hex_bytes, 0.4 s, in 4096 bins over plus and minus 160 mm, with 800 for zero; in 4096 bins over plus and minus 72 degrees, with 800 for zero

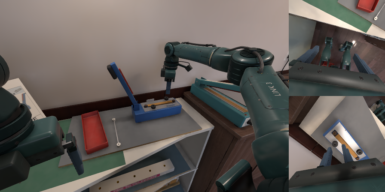R 127 308 591, -1 100 1, -19 1 -98, 32. L -183 249 113, 0 100 0, 87 0 49, 110. Base. Camera 451, 0 51 86, 100 0 0

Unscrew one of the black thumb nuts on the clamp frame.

80E7908417FC807989B68800800800800800800000800800800
